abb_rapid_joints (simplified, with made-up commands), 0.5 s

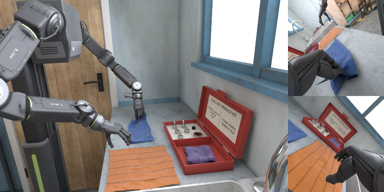R joints -31 49 -32 122 -35 -44 79, 296 -232 117, 21 0 -98, 98 0 21, 53, tips 13 6 105, 18 72 106, 3 73 106, -11 73 103, -23 74 92. L joints 34 45 -79 74 113 -40 -94, 388 185 43, 0 -8 -100, 0 100 -8, 0, tips 12 -36 103, 18 -40 105, 4 -42 107, -10 -38 102, -24 -40 92. Torso joints 936. Base. Camera 348 -926 514, 8 96 -28, 99 -9 -5
T_ROB_R: MoveAbsJ [-31.0,49.5,-31.8,121.9,-35.2,-44.5,79.3], v10, fine, tool0;
T_ROB_R: g_MoveTo 53.5;
T_ROB_R: Set_thumb [12.6,6.3,104.8];
T_ROB_R: Set_index [17.9,72.2,105.7];
T_ROB_R: Set_middle [3.3,72.7,105.5];
T_ROB_R: Set_ring [-10.6,72.7,102.5];
T_ROB_R: Set_little [-23.3,74.4,91.6];
T_ROB_L: MoveAbsJ [34.0,45.0,-78.8,73.9,113.0,-39.5,-94.2], v10, fine, tool0;
T_ROB_L: g_MoveTo 0.0;
T_ROB_L: Set_thumb [12.2,-36.3,103.0];
T_ROB_L: Set_index [18.5,-40.4,105.0];
T_ROB_L: Set_middle [3.6,-41.6,106.6];
T_ROB_L: Set_ring [-10.5,-37.8,102.4];
T_ROB_L: Set_little [-23.6,-40.2,92.2];
Set_torso [936.3];
Set_base [0.0,0.0,0.0];

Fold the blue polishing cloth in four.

T_ROB_R: g_MoveTo 53.2;
T_ROB_R: Set_thumb [12.7,6.4,104.9];
T_ROB_R: Set_index [17.8,72.4,105.7];
T_ROB_R: Set_middle [3.3,72.8,105.6];
T_ROB_R: Set_ring [-10.7,72.9,102.5];
T_ROB_R: Set_little [-23.0,74.8,90.8];
T_ROB_L: MoveAbsJ [33.9,45.6,-78.7,73.0,112.3,-40.0,-94.6], v30, fine, tool0;
T_ROB_L: Set_thumb [17.7,-65.1,85.7];
T_ROB_L: Set_index [14.7,-20.0,93.7];
T_ROB_L: Set_middle [4.3,-28.5,99.3];
T_ROB_L: Set_ring [-10.4,-37.6,102.3];
T_ROB_L: Set_little [-23.5,-40.2,92.2];
Set_base [0.1,-0.1,0.0];
